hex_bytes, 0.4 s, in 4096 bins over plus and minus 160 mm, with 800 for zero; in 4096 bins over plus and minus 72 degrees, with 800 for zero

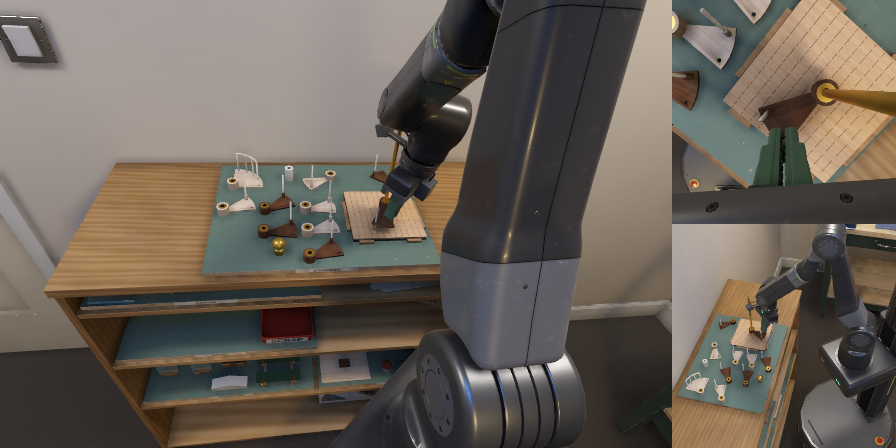R 147 474 569, -16 98 12, 62 0 78, 3. Base. Camera 1409, 5 67 74, 100 -7 0

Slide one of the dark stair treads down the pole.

7F47FF829800800800D26800800800
